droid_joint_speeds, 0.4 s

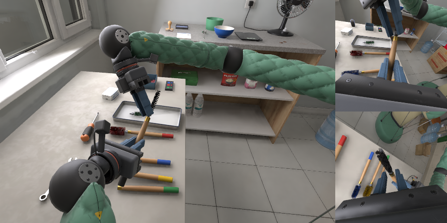R joints 88 32 -73 80 -59 109 7, 815 -111 253, -49 30 -82, -62 54 57, 24. L joints 69 33 -63 91 -54 61 -57, 821 -34 199, -17 -91 -37, -98 19 0, 16. Torso joints 504. Camera 680 308 577, 14 -79 -59, -98 -20 4

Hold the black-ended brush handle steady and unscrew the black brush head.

[-0.34, 0.16, 0.08, -0.14, 1.18, -0.48, 1.32, 0.78, 0.00, 0.00, 0.00, 0.01, 0.00, 0.00, 0.00, 1.00, 0.000]
